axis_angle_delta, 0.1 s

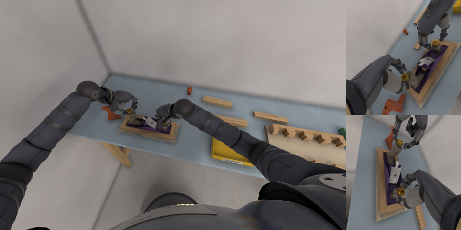R 498 -29 89, -1 0 -100, 83 55 0, 32, tips 15 23 124, 24 70 125, 7 71 126, -9 40 63, -21 40 56. L 563 131 141, 0 1 -100, -66 75 1, 33, tips 15 -23 125, 24 -71 126, 7 -71 125, -10 -40 64, -21 -39 58. Base. Head -9 55. Camera 121 -12 679, 57 -9 -81, -16 -99 0

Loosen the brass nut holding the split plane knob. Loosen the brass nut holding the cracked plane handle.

right position: 0.0 0.0 0.1; rotation: 0.00 0.00 -1.00 25.5; gripper: 2.6; thumb: 0.0 0.5 0.0; index: 0.0 -0.5 0.0; middle: 0.0 -0.6 0.0; ring: -0.1 0.1 0.3; little: 0.0 -0.1 0.3
left position: 0.1 0.1 0.1; rotation: -0.02 0.00 -1.00 25.5; gripper: 2.5; thumb: 0.0 -0.7 0.0; index: 0.0 0.6 0.0; middle: 0.0 0.5 0.0; ring: 0.0 0.0 0.3; little: 0.0 0.0 0.1
base: 0.0 0.0 0.0
